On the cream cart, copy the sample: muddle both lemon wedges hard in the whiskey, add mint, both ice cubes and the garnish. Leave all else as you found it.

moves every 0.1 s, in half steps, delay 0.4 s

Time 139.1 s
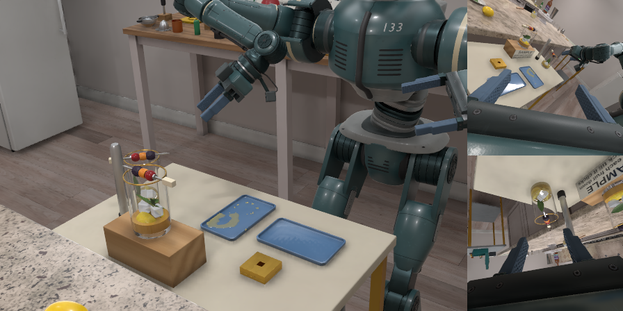C526 R476621554425564486518500402060e471565617 L581606508403520509501463593110e662658532

hold
hold
hold
hold
hold
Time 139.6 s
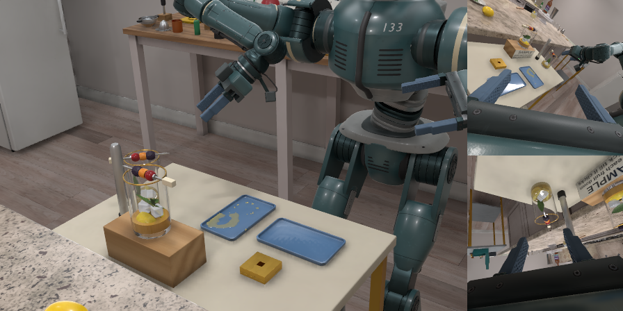C526 R476622554425565486518500402060e471565617 L581606508403520509501463593110e662658531

hold
hold
hold
hold
hold
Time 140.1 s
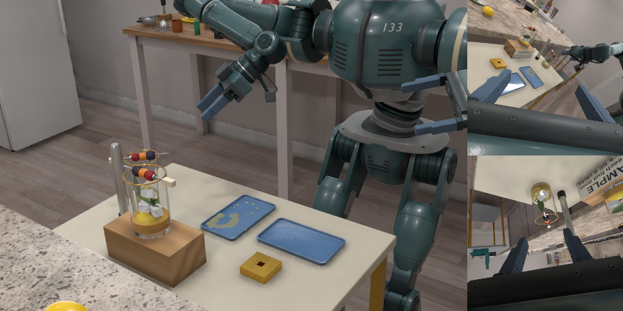C526 R476622554425565486518500402060e471566617 L581606508403520509501463593110e662658531

hold
hold
hold
hold
hold
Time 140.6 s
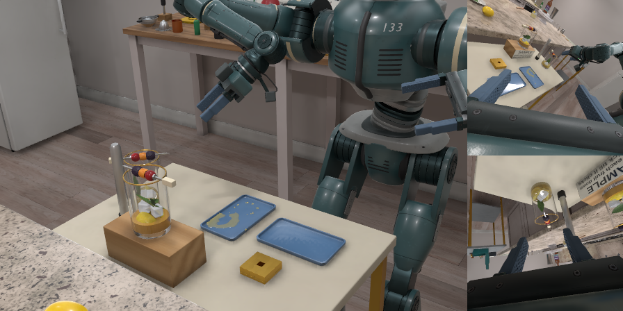C526 R476622554425565486518500402060e471566617 L581606508403520509501463593110e662658532

done
